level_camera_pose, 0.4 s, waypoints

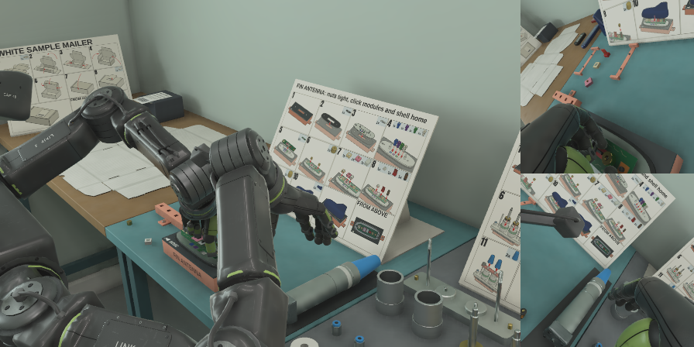R 16 489 824, 0 100 1, 69 -1 73, 96, tips 15 -12 123, 21 106 124, 4 106 125, -13 107 122, -28 104 102. L -127 592 1014, -1 100 0, 7 1 -100, 11, tips 17 -28 106, 17 -66 108, 7 -44 73, -10 -41 63, -22 -40 57. Base. Camera 641, -2 40 92, 100 6 0
R504622456500600501569499573096t500500500i500500500m500500500r500500500l500500500 L468648503499600500507501400011t500500500i500500500m500500500r500500500l500500500 B500500500

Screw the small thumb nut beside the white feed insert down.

L468648503499600500507501400004t500495500i501505500r500501502l501500502
